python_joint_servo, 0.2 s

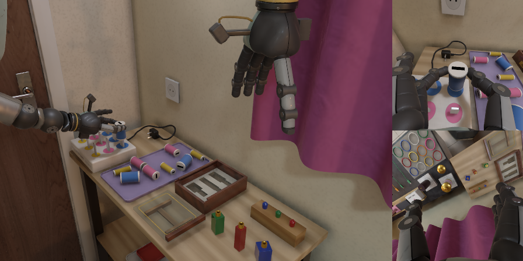R joints 120 22 -118 100 -69 25 76, 529 -110 452, 0 0 -100, 0 100 0, 126, tips 0 -75 145, 23 74 147, 0 74 147, -23 74 147. L joints -48 14 16 99 13 8 121, 304 521 131, 85 38 -36, 41 -91 1, 28, tips 0 24 144, 23 -81 144, 0 -22 146, -23 -88 141. Torso joints 925. Base. Camera 283 -573 673, 24 85 -47, 96 -27 0
right.servo_j([2.101, 0.382, -2.065, 1.754, -1.207, 0.430, 1.328])
right.gripper.move(0.126)
right.move_thumb(0.000, -0.075, 0.145)
right.move_index(0.023, 0.074, 0.147)
right.move_middle(0.000, 0.074, 0.147)
right.move_ring(-0.023, 0.074, 0.147)
left.servo_j([-0.845, 0.249, 0.272, 1.728, 0.226, 0.147, 2.116])
left.gripper.move(0.028)
left.move_thumb(0.000, 0.024, 0.144)
left.move_index(0.023, -0.081, 0.144)
left.move_middle(0.000, -0.022, 0.146)
left.move_ring(-0.023, -0.088, 0.141)
torso.move(0.925)
base.move(0.000, 0.000, 0.000)

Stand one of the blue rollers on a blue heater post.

right.servo_j([2.100, 0.383, -2.065, 1.755, -1.206, 0.429, 1.329])
left.servo_j([-0.861, 0.276, 0.277, 1.767, 0.191, 0.041, 2.133])
left.gripper.move(0.014)
left.move_thumb(0.000, 0.005, 0.136)
left.move_index(0.023, -0.082, 0.144)
left.move_middle(0.000, 0.007, 0.133)
left.move_ring(-0.023, -0.090, 0.140)
base.move(0.000, 0.000, -0.001)
